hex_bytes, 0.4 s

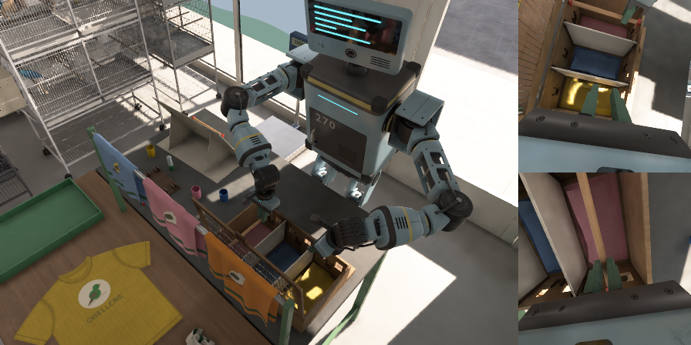R 16 1118 852, -7 99 -8, -72 1 69, 11. L 179 1005 653, -36 87 35, 69 -1 73, 22. Base. Camera 1242, 0 72 70, 100 0 0

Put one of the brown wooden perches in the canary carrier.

7F7801862800800800FFF800800800800800800CBA800800800
